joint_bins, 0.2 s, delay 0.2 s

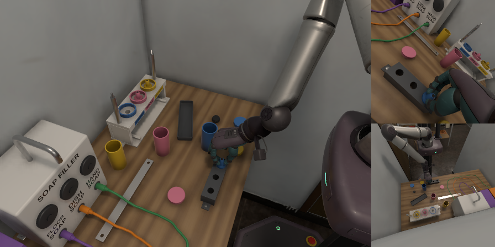R joints 59 72 35 132 1 -40 -64, 388 -36 61, 0 0 -100, 98 18 0, 9, tips 16 33 124, 24 56 125, 7 57 125, -9 40 61, -21 39 55. Torso joints 819. Base. Camera 309 440 735, 27 -63 -73, -92 -39 0

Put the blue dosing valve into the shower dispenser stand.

127 104 139 130 145 144 131 0 128 128 128 128 128 128 128 128 128 128 128 127 128 128 128 128 128 128 128
